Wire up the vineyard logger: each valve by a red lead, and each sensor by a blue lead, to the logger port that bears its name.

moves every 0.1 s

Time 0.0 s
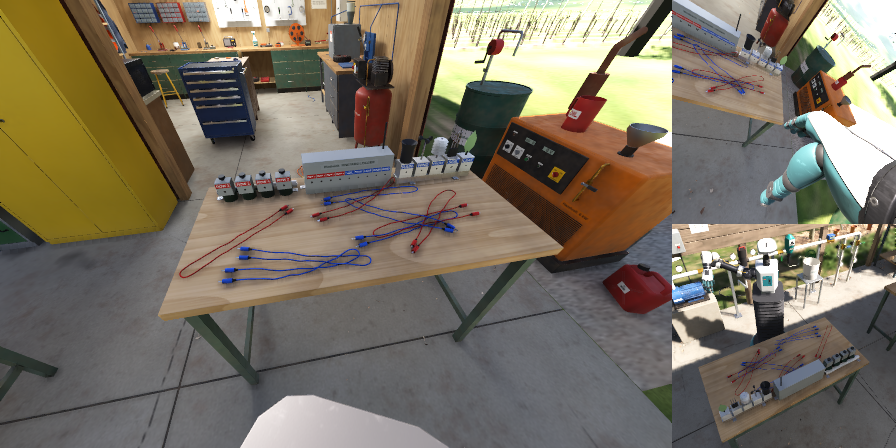C543 R624532285500600500523500597096t515488623i521606624m504606625r487607622l472604602e617524192 E514540

R499498501
R498495501e502501502
R498487501e501491500
R498477501e499478498
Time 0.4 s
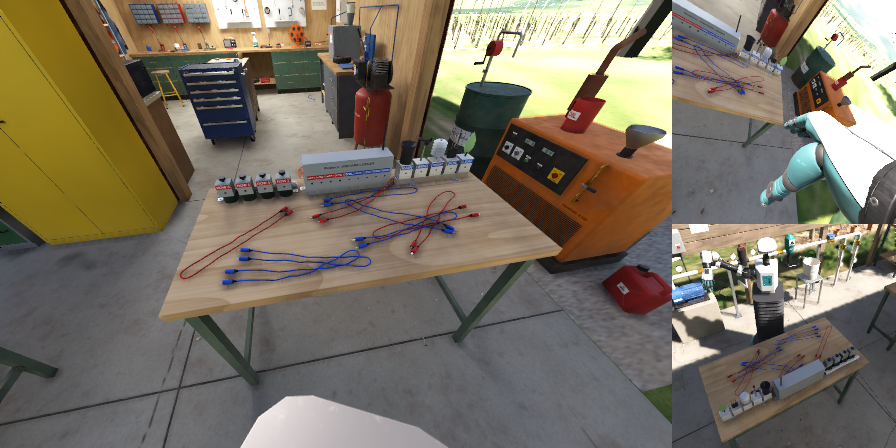C542 R624532286500600500523500597096t515488623i521606624m504606625r487607622l472604602e617525192 E514540

R499470501e498469497
R498469501e497467497
R499474502e501474500
R499481503e505487503
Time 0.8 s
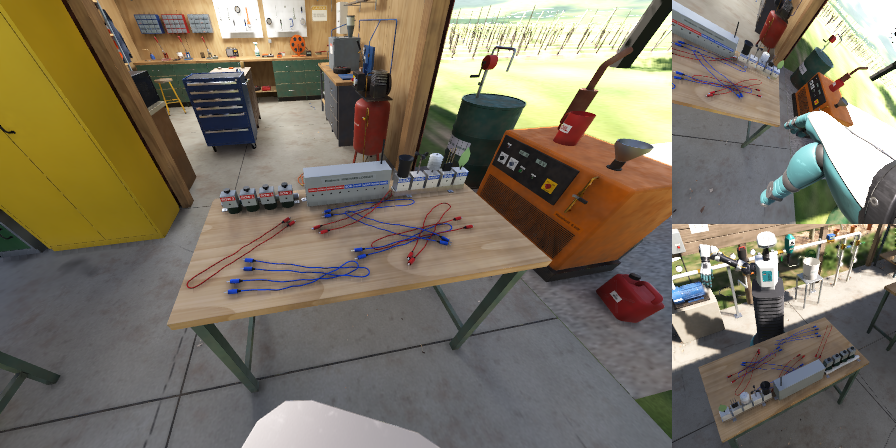C541 R625532288500600500523500597096t515488623i521606624m504606625r487607622l472604602e616521193 E514540

R500490504e506497504
hold
hold
hold
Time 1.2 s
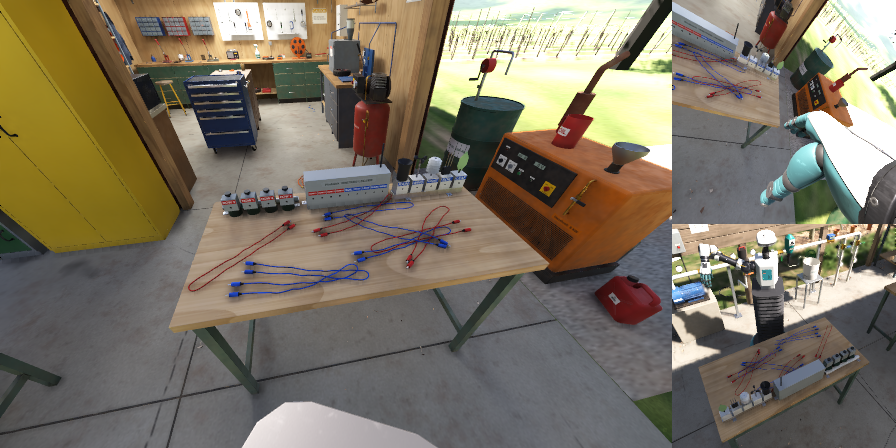C541 R625533289500600500523500597096t515488623i521606624m504606625r487607622l472604602e617522194 E514540

hold
hold
Rm500499500
Ri498500500m500485500r500492501l500499501
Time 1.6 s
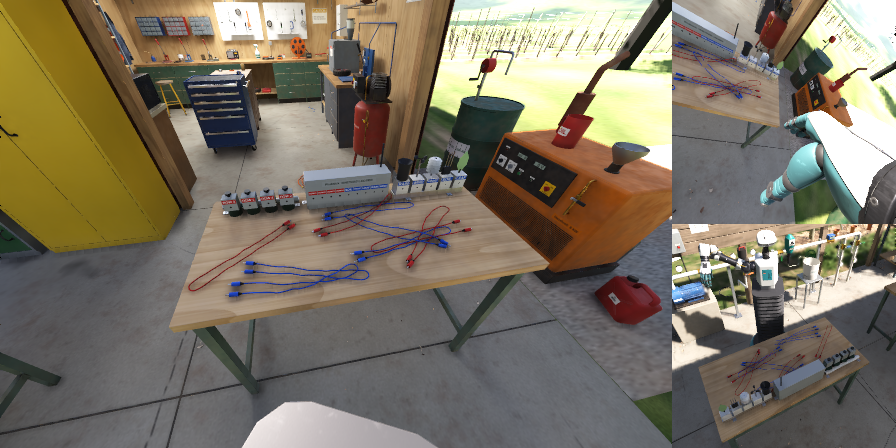C541 R625533288500600500523500597096t515488623i521606624m504605625r487606622l472604602e616522193 E514540

Ri496500500m500453485r500462496l502480507
Ri495500500m501445465r502437471l505448498
Rm502458453r502446450l507437471
Ri498500500m502482464r502473451l505458452
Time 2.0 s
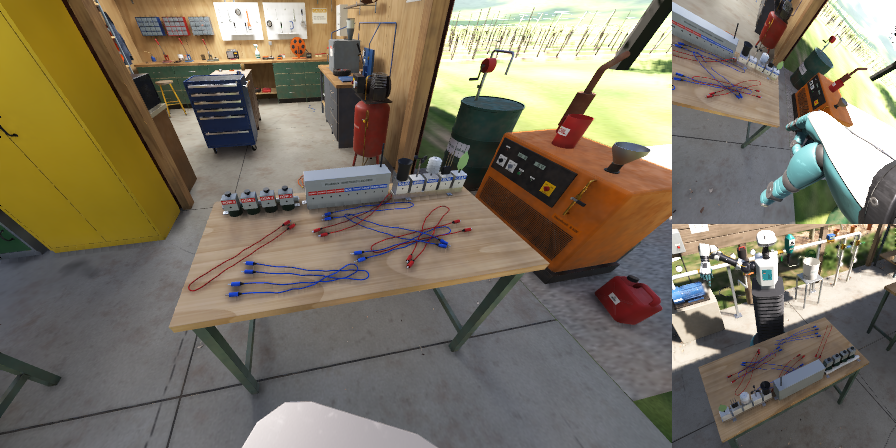C541 R625533288500600500523500597072t515488623i516604624m505546585r489541584l478542589e616522193 E514540

Rr501495473l502486464
Rl500501482
Rr500501497l500501496
Rt500511501i500489501l501501496
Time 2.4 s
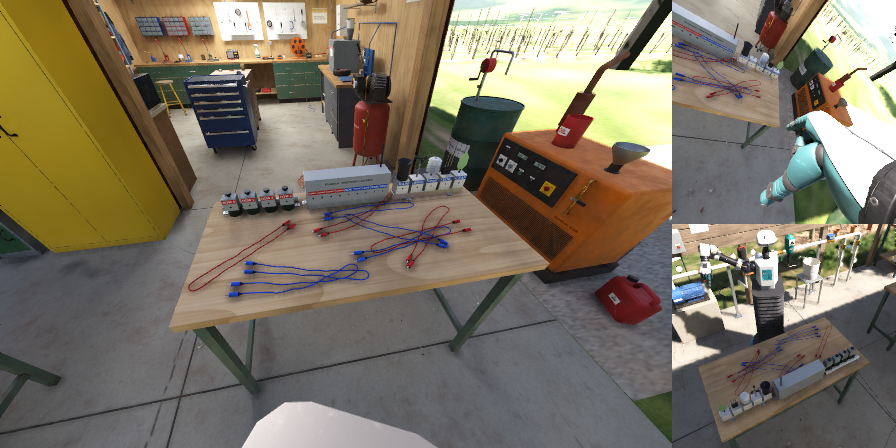C541 R625533288500600500523500597071t515488623i516605624m506543575r490540567l478539561e616521193 E514540

R498497502
R498496502t500513501i500487500
Rt500510496i499487489
R499497501t500511490i500486484
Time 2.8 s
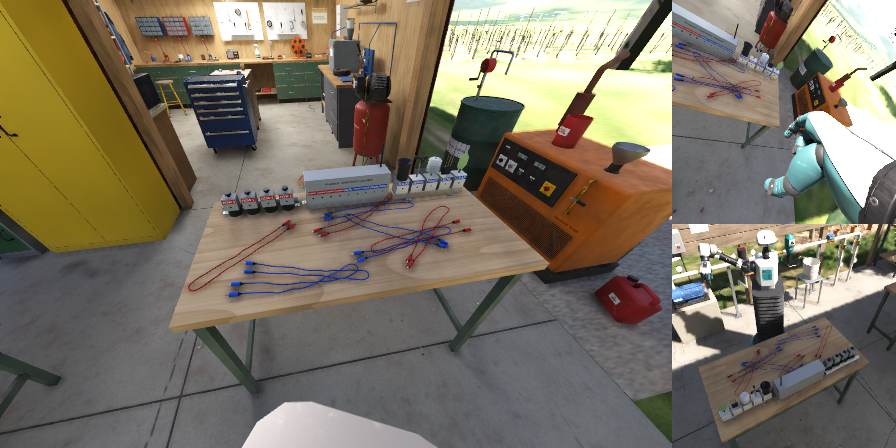C541 R625532289500600500523500597044t515505623i515584620m506543575r490541566l479539560e615520193 E514540

Rt501513483i501489484
Ri502490492
Rt501511491i502490497
Rt500511497i501488500
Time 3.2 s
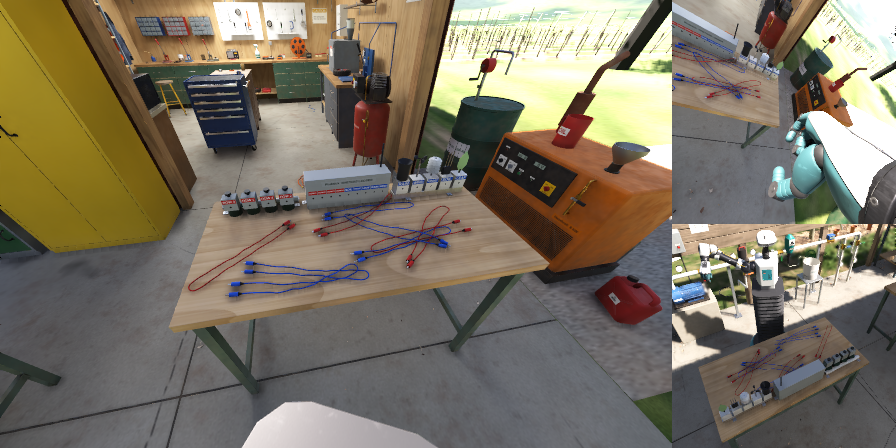C541 R625533288500600500523500597023t517519607i517571608m506543575r490541566l479539560e616520193 E514540

R498497502t501510499i500495500
R497496503t501509499i500496500
Rt500499499i501497498m500500499r500500499
Ri500498500r501500500
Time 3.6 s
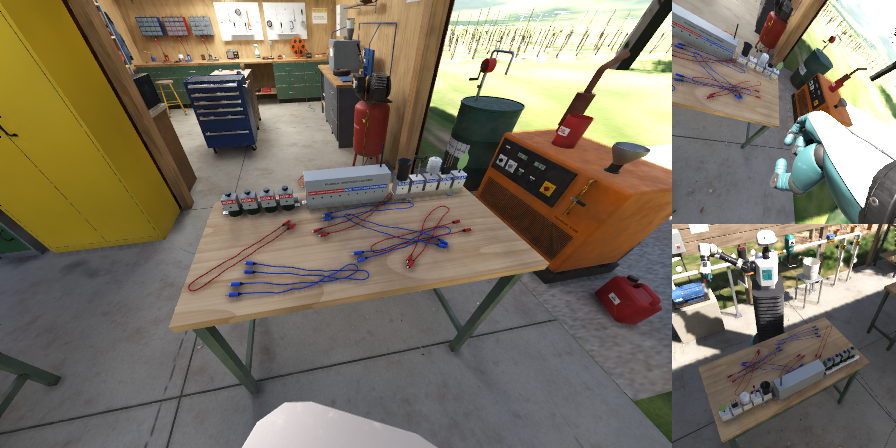C541 R625532289500600500523500597013t517526606i518565607m506543574r490540566l479539559e614518193 E514540

Rt500500501
hold
Rt501504500
Rt500503499i500496499r499500500
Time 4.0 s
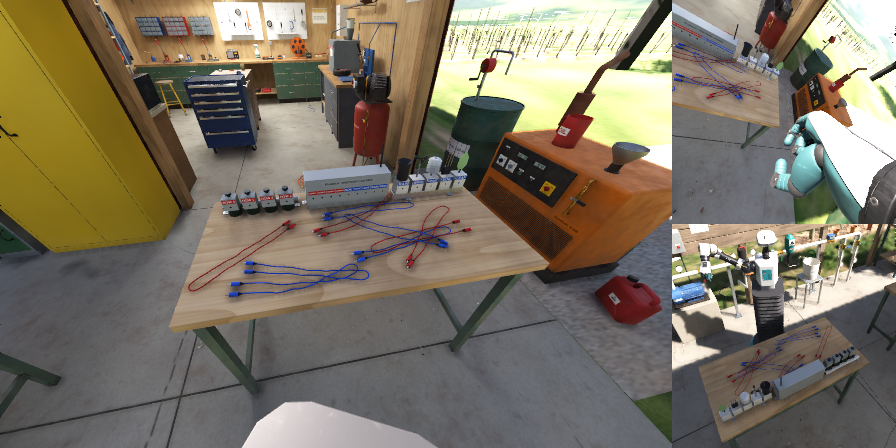C541 R625532289500600500523500597011t517528607i517565608m506543574r491540566l479539559e614518193 E514540

R499498503t500500499i500499500
R500498504501499500500t500501500m500500501
R503498506503498499500i500502500
R507498509504497499500i500501500
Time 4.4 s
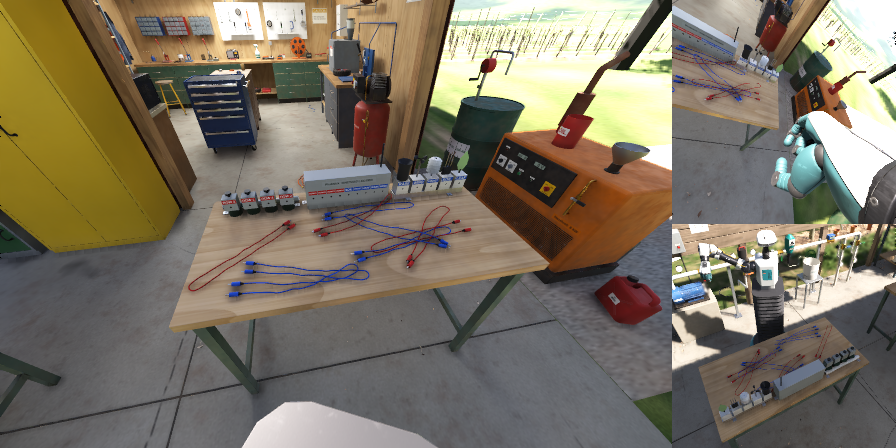C541 R626532290500600503521497598010t517529606i518564608m506543574r490540566l479539559e615519193 E514540

R510498512505496499500
R512498514506495499500
R514498517508495499500
R516500519509494499500
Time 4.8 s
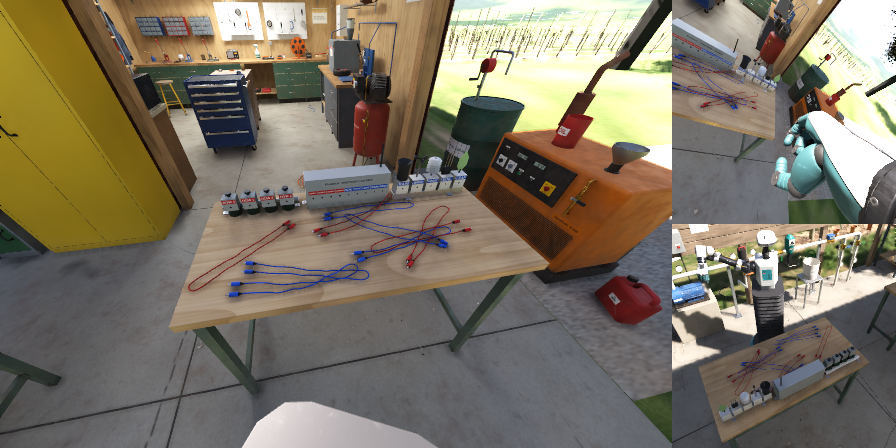C541 R631532296501599511515489598010t517529606i518565608m506543575r490540566l479539559e619524196 E514540

R519501521510494498500
R521503523511494498500
R524504526511494497500
R525507528512494497500
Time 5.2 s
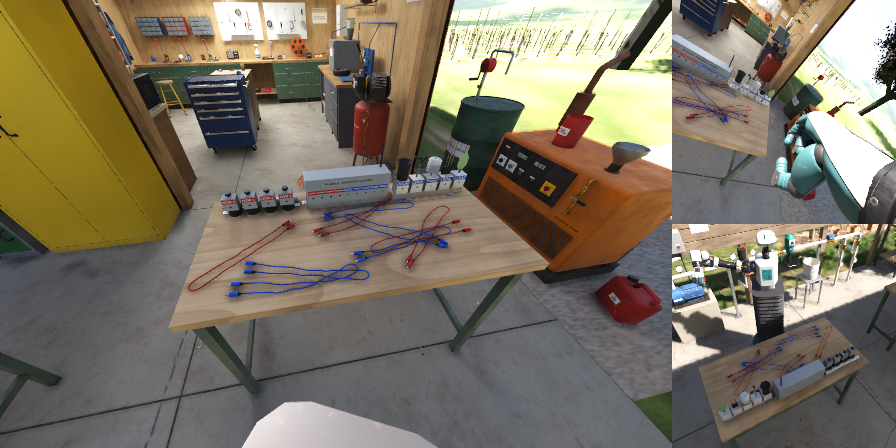C541 R640534305501597525506475597010t517529606i518565608m506543575r490540566l479539559e624536203 E514540

R525509529512494497500
R524514532513495497500e512547534
R527517534512496496500e508543532
R525521536512496496500e505545536
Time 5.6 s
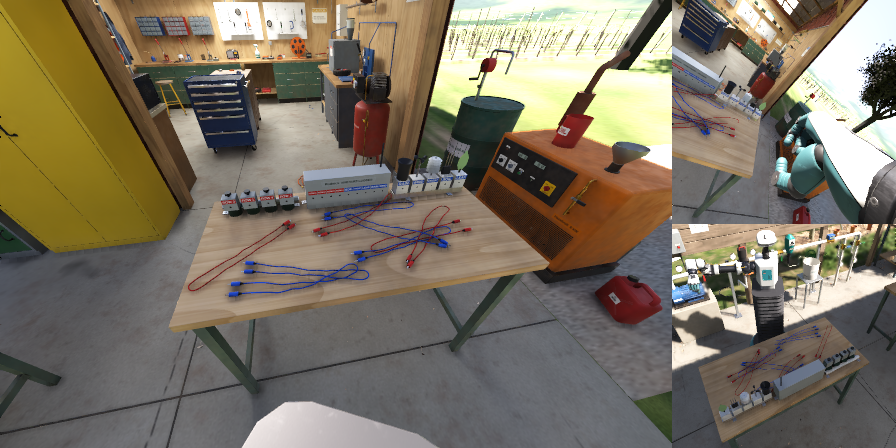C541 R650540317503591541499459591010t517529606i518565608m506543575r490540566l479539559e628551213 E514540

R524525538511497495500e501542536
R521530540511497495500e498542537
R518534541510498495500e494540537
R514537542509498495500
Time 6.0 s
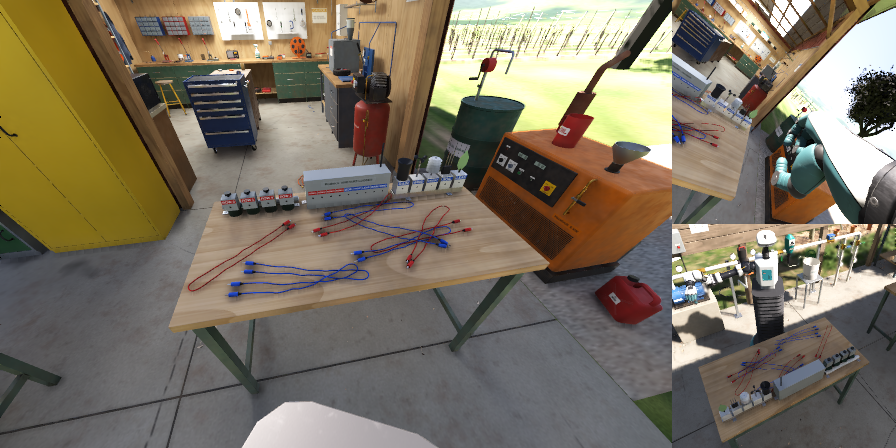C541 R658552333506585553492447585010t517529606i518565608m506543575r490540566l479539559e627567228 E514540

R509540543507499495500
R504544545506499494500
R498546546505499494500
R492548546504499494500
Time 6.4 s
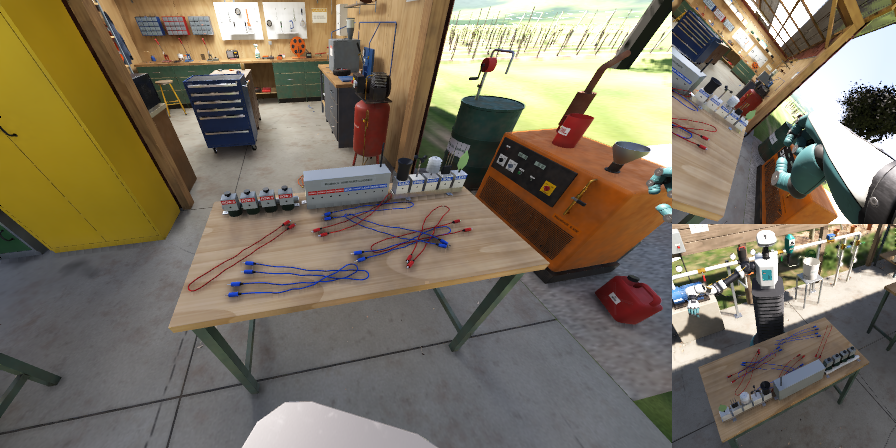C541 R660569350510580560487442580010t517529606i518565608m506543575r490540566l479539559e621582243 E514540

R487547545503499494500
R481546544502498494500
R476545543502498493500
R472543541501498493500
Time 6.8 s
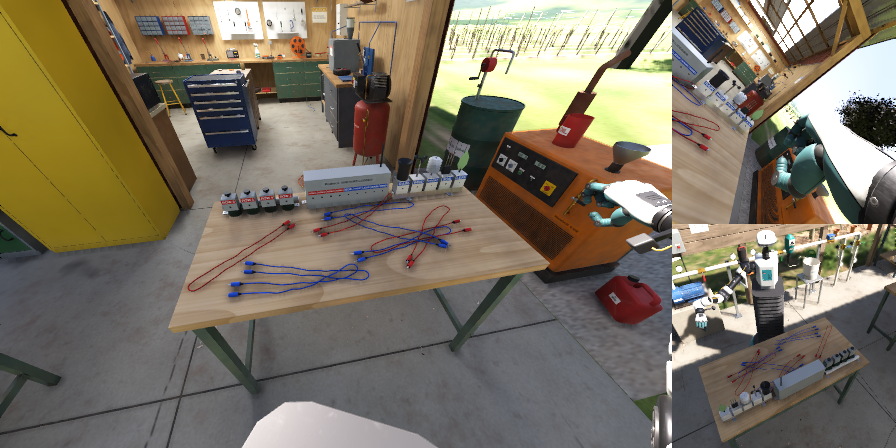C541 R653588367515577562480441578010t517529606i518565608m506543575r490540566l479539559e610592257 E514540

R469541538500498493500
R466538536499497494500
R464534534499496494500
R463530531500496494500
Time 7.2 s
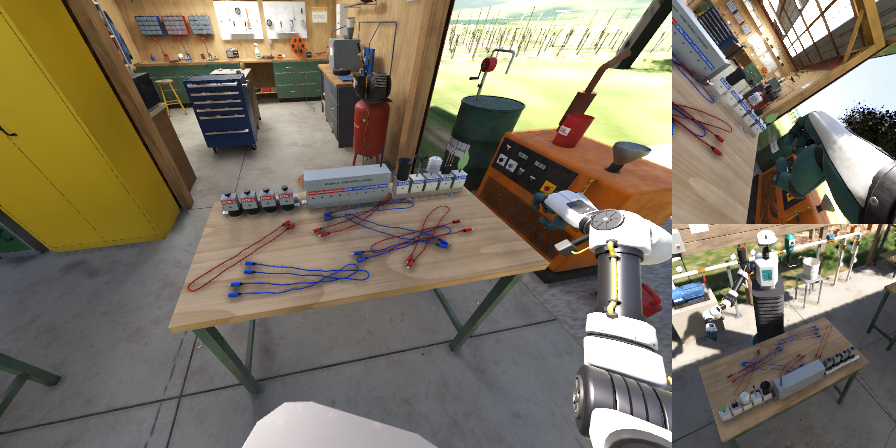C541 R641603381518576562472444578010t517529606i518565608m506543575r490540566l479539559e599599268 E514540

R464526527500496494500
R465524523499497495500
R467520520499497495500
R471516517499497496500
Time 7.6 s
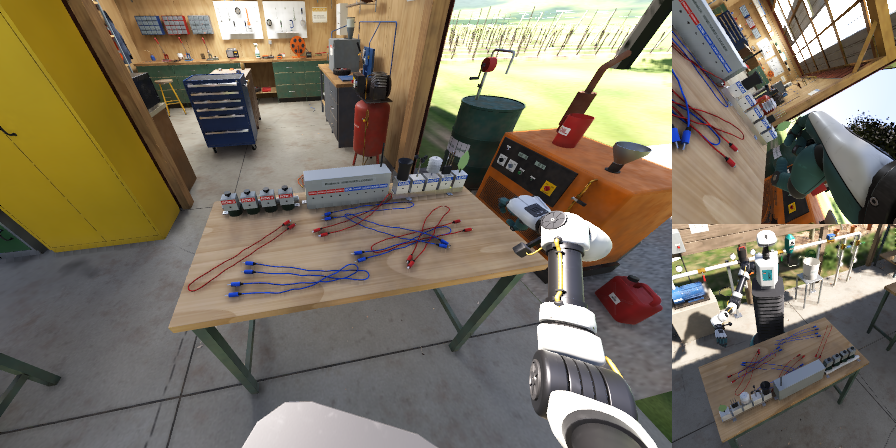C541 R628612390521575562465446577010t517529606i518565608m506543575r490540566l479539559e589602275 E514540

R475512513500497496500
R481508510500498497500
R485505506
R490502504500499499500
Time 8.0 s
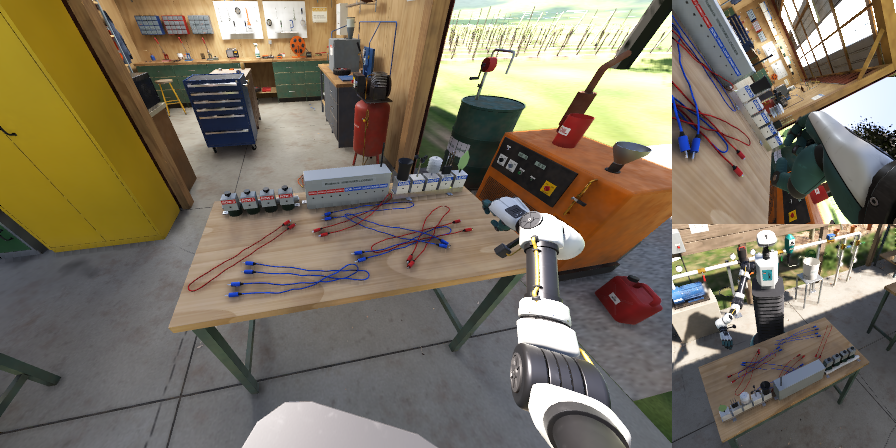C541 R621616394522575563461448576010t517529606i518565608m506543575r490540566l479539559e583603278 E514540

hold
hold
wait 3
R499498498
R499497497
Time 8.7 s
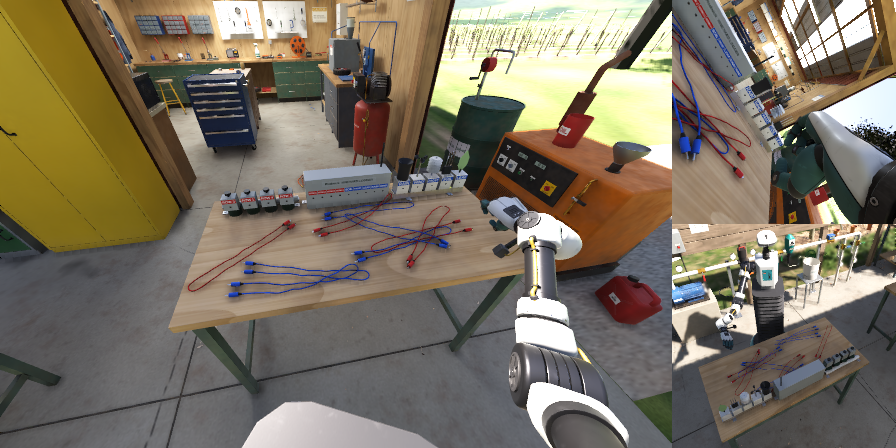C541 R621616394522575563460448576010t517529606i518565608m506543575r490540566l479539559e583603278 E514540

R499498496
hold
hold
hold
E496501
